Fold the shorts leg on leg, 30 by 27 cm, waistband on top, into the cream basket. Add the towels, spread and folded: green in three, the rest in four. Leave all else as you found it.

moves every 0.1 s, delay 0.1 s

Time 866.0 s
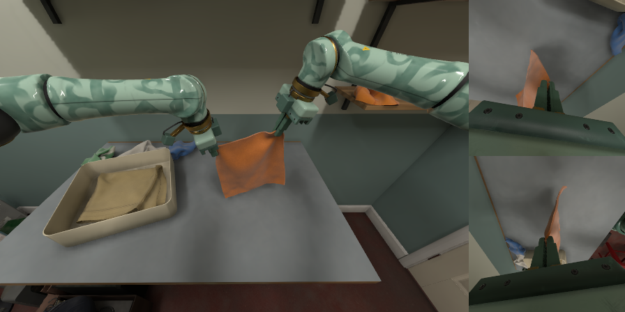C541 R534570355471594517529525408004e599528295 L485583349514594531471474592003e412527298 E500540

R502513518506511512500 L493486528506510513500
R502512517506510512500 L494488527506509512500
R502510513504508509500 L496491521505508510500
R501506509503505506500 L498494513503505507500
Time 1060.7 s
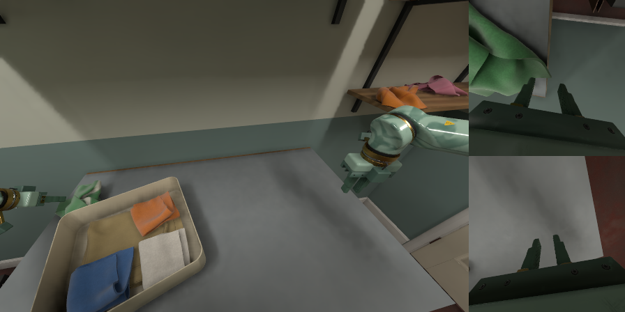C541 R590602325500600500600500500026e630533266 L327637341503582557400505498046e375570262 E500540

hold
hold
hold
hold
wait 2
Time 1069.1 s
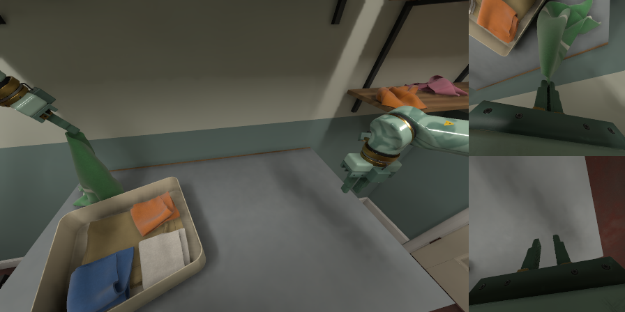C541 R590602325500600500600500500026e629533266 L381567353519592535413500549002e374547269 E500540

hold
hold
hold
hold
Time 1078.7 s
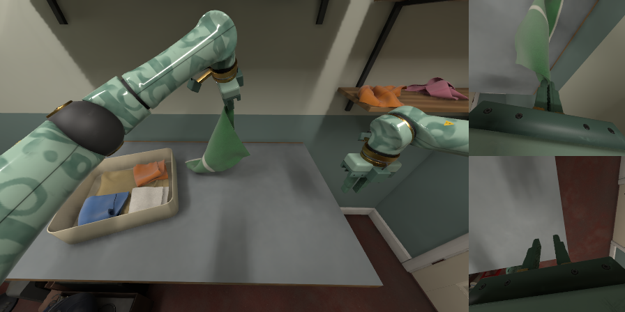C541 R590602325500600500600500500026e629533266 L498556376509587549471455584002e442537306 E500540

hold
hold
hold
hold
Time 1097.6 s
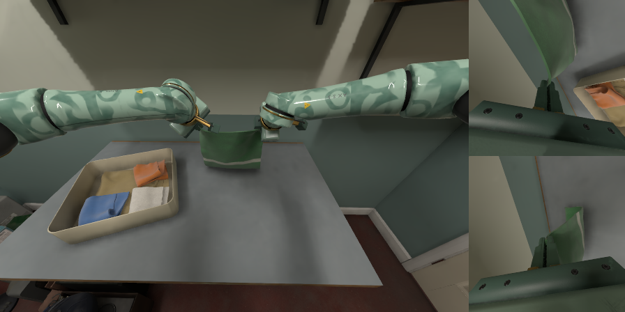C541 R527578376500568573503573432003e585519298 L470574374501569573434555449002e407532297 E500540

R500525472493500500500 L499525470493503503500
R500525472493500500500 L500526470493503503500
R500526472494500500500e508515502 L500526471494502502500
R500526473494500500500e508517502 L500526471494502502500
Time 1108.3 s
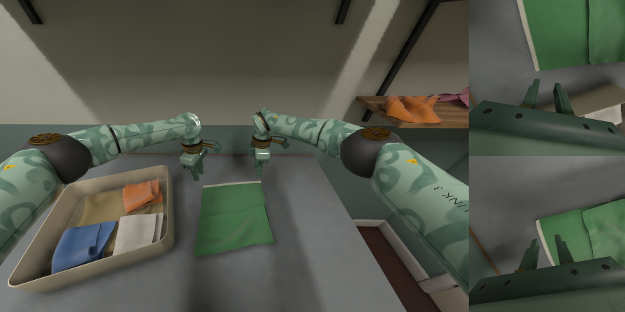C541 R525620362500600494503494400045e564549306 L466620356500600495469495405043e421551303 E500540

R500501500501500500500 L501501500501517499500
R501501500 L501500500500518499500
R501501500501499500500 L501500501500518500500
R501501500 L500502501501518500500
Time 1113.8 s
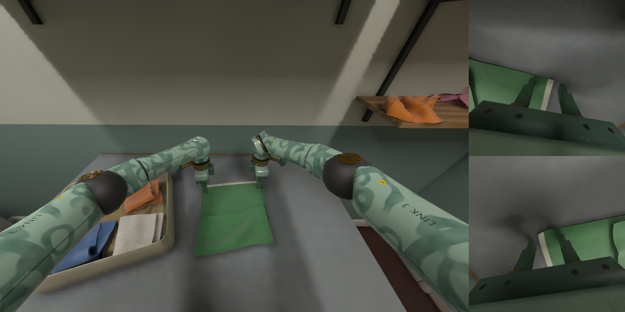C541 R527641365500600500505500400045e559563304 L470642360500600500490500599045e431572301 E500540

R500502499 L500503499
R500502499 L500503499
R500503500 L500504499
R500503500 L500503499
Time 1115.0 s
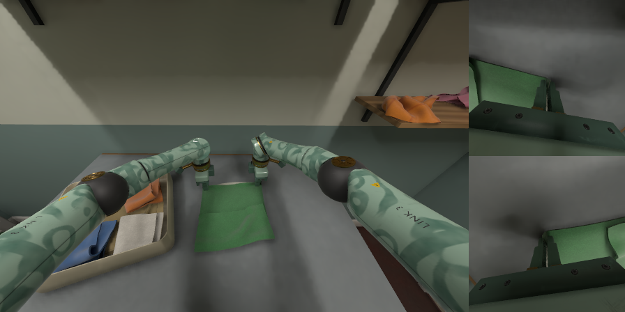C540 R527643365500600499505499400005e557564305 L470643360500600500490500599004e431573301 E500540

R500503501500500500500 L499503502
hold
hold
hold
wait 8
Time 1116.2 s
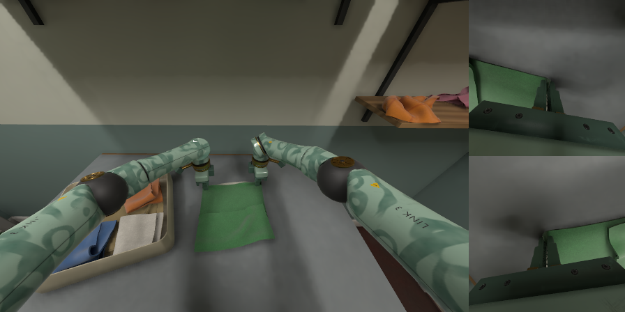C541 R527643365500600499505499400004e556564304 L470643360500600500490500599004e431573301 E500540

R501496500 L499496501
R501488498 L499488499
R500481495501499500500 L500479494500499500500
R500475490 L501474488
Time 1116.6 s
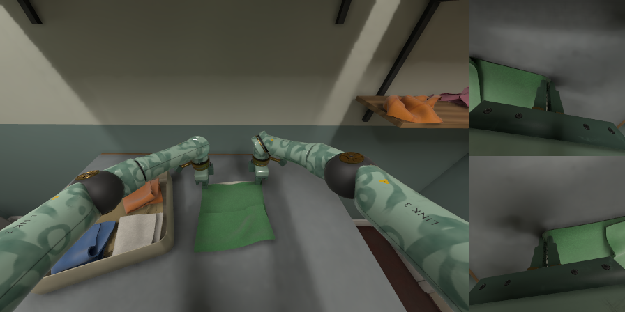C541 R527641364500600500505500400004e560562304 L470640359500600501490499599004e429572300 E500540

R501476485500499500500 L501474484
R501480482 L501477481499499500500
R501482479499499500500 L501480478
R501483477499498500500 L501481475
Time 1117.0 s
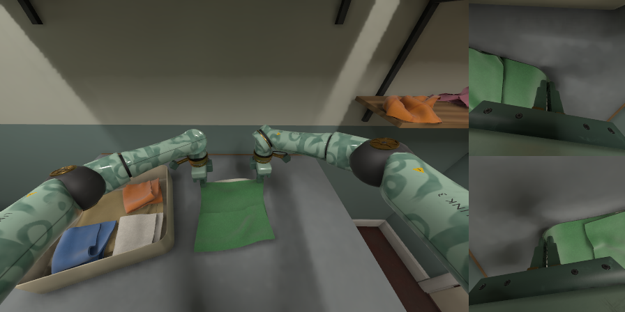C541 R527630358500600501507501400004e571554305 L470629352500600501488499599004e421568300 E500540

R502486475 L501484473499499500500
R502489475500498500500 L502487473
R501490475500498501500 L502489472500499501500
R501492474500498501500 L501491471500498501500
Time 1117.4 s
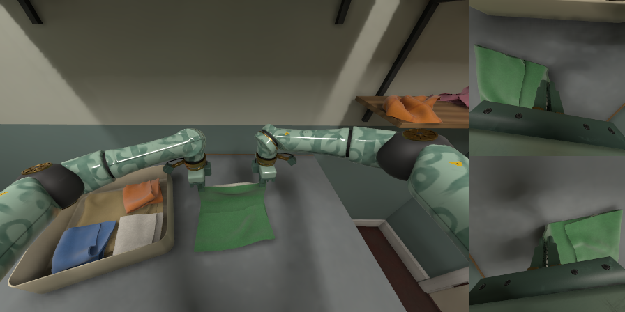C541 R528624348500600502510502401004e581549304 L471623341500600502487498599004e413564298 E500540

R501495473501498500500 L502494470500498500500
R501498473501497500500 L502497470501499500500
R501500473501497500500 L501499470501499500500
R501501473501498500500 L502501470501499500500
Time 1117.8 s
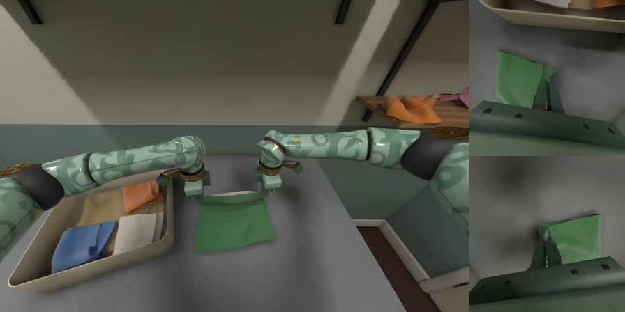C541 R528623338500600504513504401004e588546302 L472621330499600504485496599004e407562296 E500540

R501502473502498500500 L502503470501499501500
R501504474502498500500 L502504471501498501500
R502508475501498500500 L501508472501498500500
R501512476501498500500 L501512473501499500500
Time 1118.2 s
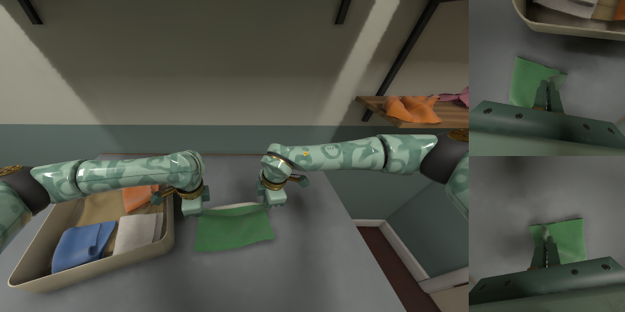C541 R529624325499600507516507401004e594546300 L472622316499600506483493598004e403562294 E500540

R501515478502498500500 L501516476502499500500
R501517480503498500500 L501519478502499501500
R501520484503498500500 L500522482502499501500
R501522488 L500524487503499500500
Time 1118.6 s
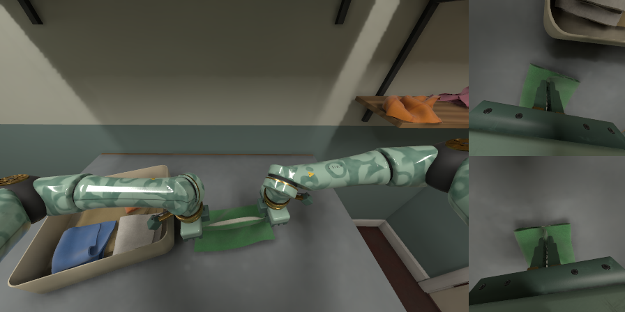C541 R529631316499599510518510402004e596550298 L473630306498600509482491598004e402566292 E500540

R500518494502499501500 L500520493
R500512497 L500514497501500500500
R500506498 L500507499
R500502500
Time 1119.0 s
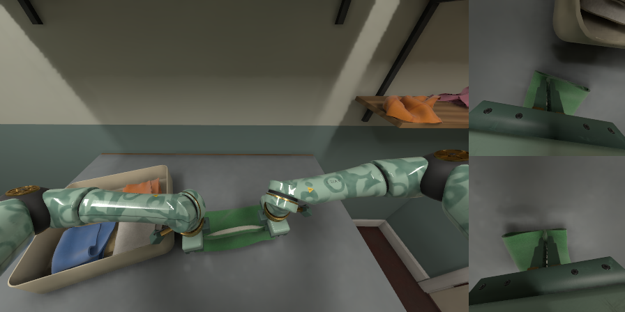C541 R530638313498599512519512403004e597555298 L473638303498599511481488598004e402572290 E500540

hold
hold
hold
R500499500501500500500
hold
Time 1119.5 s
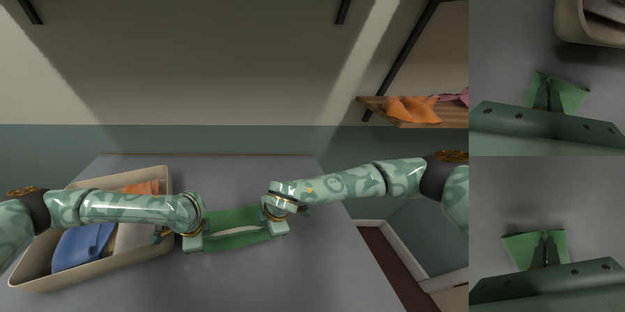C541 R530638314498599512519512403004e596556298 L473638303498599511481488598004e402573290 E500540

hold
hold
R500500500500500500520 L500500500501500500520
hold
R500500499
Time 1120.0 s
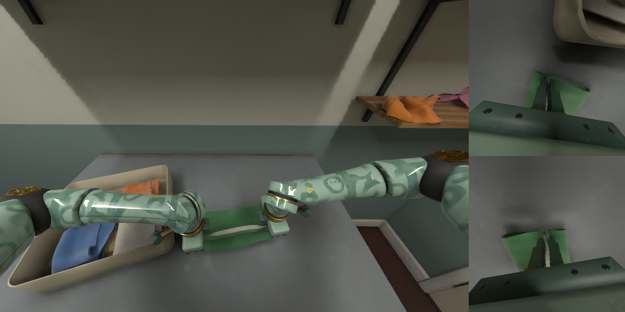C541 R530638314498599513519513403024e596556298 L473638303498599512481488597019e402573290 E500540

Re498496501 L500499500
hold
hold
R500499497 L501500497
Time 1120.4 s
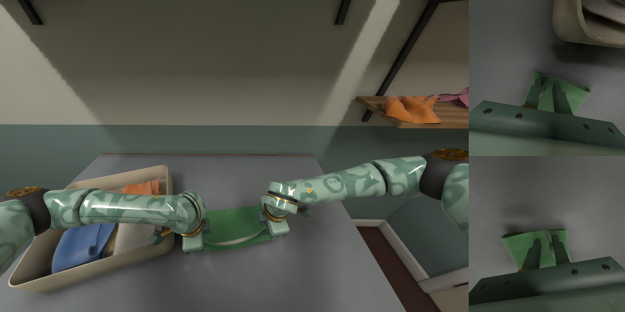C541 R530638314498599513519513403024e596555298 L473638304498599512481488597024e402573290 E500540

R501498494499500499500 L501499493499500500500
R502498488497500499500 L502499487498499500500
R502500482495500499500 L503499481496499499500
R502497481494500499500 L503497481495500499500
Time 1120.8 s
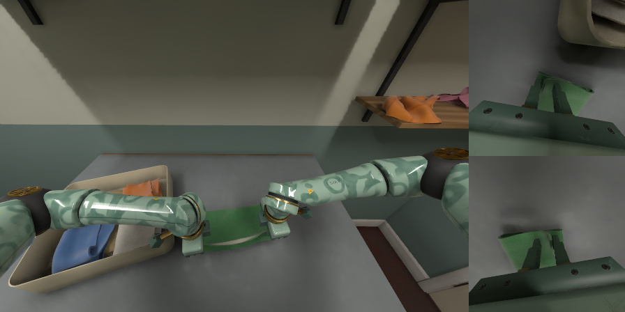C541 R530638312499599512519512402024e596555298 L473638301498599511481489598024e402573290 E500540

R502491486495500499500 L502491486495500499500
R501486493496500500500 L501486493496500500500
R502483499 L499482498
R502481503499500500500 L498481503499500500500
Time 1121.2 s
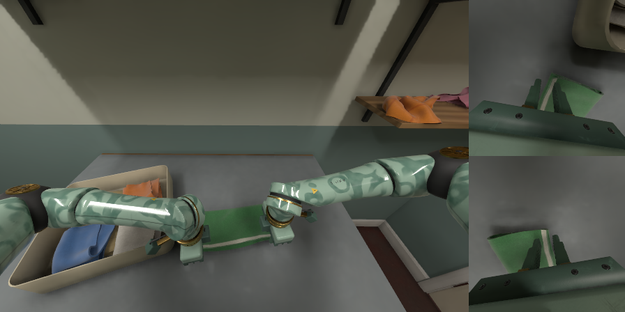C541 R531635305500600504519504402024e598553297 L474635295499600505480495598024e402571291 E500540

R501481505499500500500 L497481505499500499500
R501482507498500499500 L496482507498500499500
R501483509 L495484510
R501486510499500500500 L496487510499500500500
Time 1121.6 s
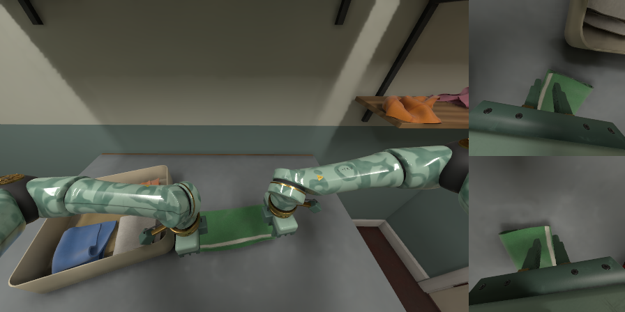C541 R532627307500600501519501402024e599548297 L473626297500600502480498598024e400565292 E500540

R501491508 L497491507
R501495505 L498495504
L499497502
hold
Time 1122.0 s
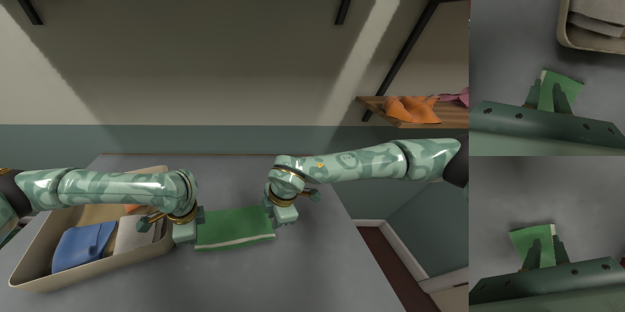C541 R532622311500600500519500402024e599546297 L472622300500600501480499598024e399562292 E500540

hold
hold
L494490503499497500476
L486480507499493500500
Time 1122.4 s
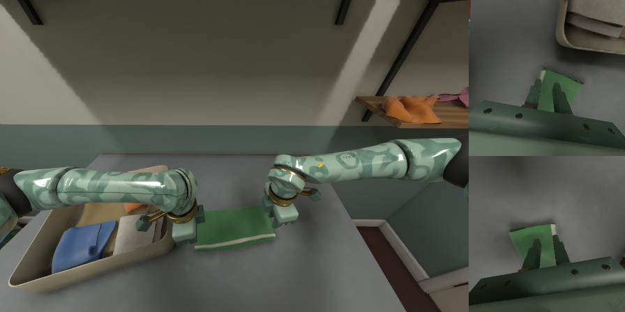C541 R532622311500600500519500402024e599545297 L471622300500600501480499598021e399561292 E500540

L477476509499490500500
L469479510499489500500
L463487509500490500500
L459494507500492500500
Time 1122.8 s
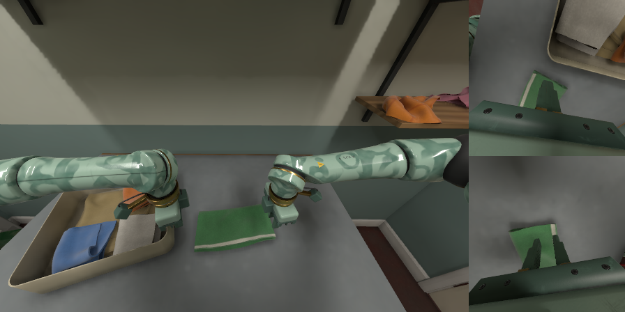C541 R532622311500600500519500402024e599546297 L462613304500600500467500594000e391554288 E500540

L455498505500493500500
L452499504500493501500
L450499503500493501500
L449498502500494501500
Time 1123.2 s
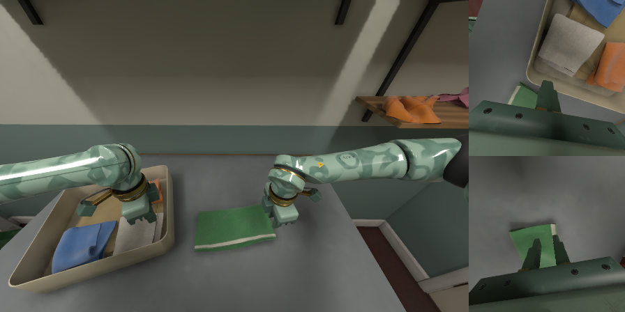C541 R532622311500600500519500402024e599546297 L443612307500600500456500590000e378552274 E500540

L448499501500494501500
L449499501500493500500
L451499502500493500500
L453500502500492501500
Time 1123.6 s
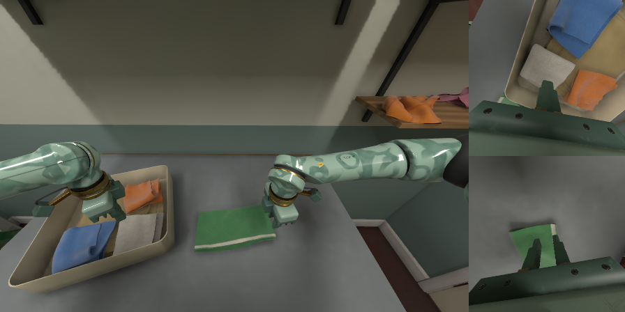C541 R532622311500600500519500402024e599546297 L420611308501600500448501585000e368550257 E500540

L456504501500489501500
L458509501500485501500
L459515502500483501500
L461519502501484501500
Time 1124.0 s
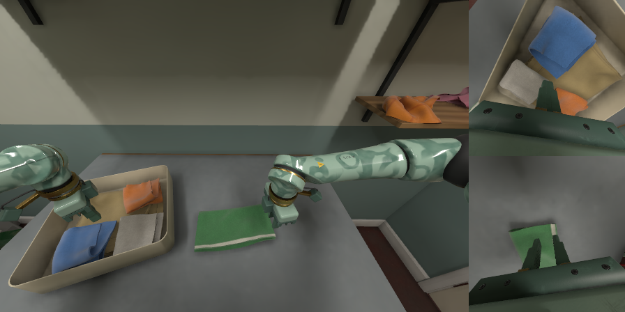C541 R532622311500600500519500402024e599546297 L398614309500600499432501573000e365549246 E500540

L470516501501487500500
L481511500500491500500
L491505500
hold
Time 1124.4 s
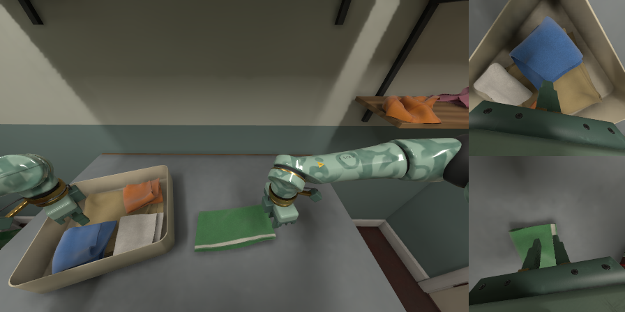C541 R532622311500600500519500402024e599546297 L387620309501600499421501561000e364549242 E500540

hold
hold
L499509499
L498519498501499500500
L498523498
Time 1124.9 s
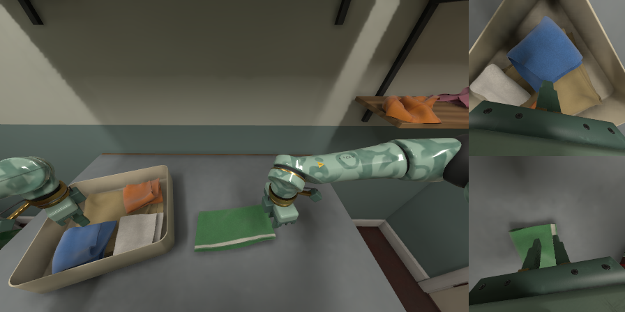C541 R532622311500600501519500402024e599546297 L386624309500600499420501560000e364549242 E500540

L497520498
L498512499
hold
hold
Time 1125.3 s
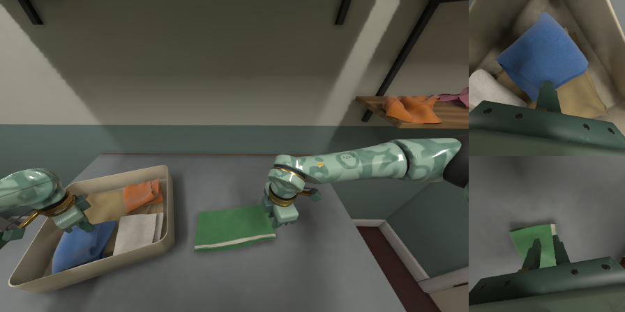C541 R532622311500600500519500402024e599546297 L385631308500600500420500560000e364551243 E500540

hold
L501500499
L501502499500500501500
L500503500
L500504500
L500504500
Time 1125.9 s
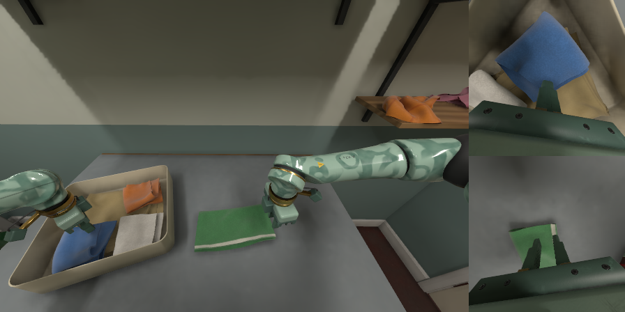C541 R532622311500600500519500402024e599546297 L385632308499600500420499560000e364551243 E500540

L500504499
L500503499
L500503500
L500504500
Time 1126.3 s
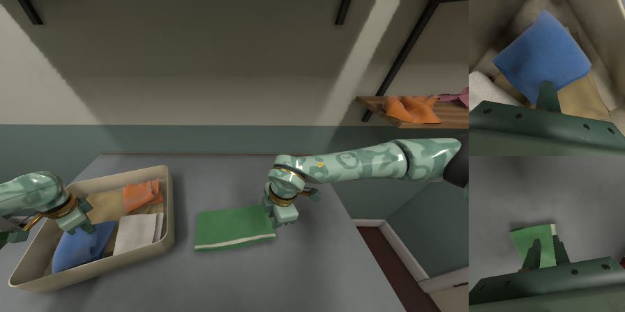C541 R532622311500600500519500402024e599546297 L385633308499600500420499560000e365552244 E500540

L500504500
L500503500
L500503499
L500504499
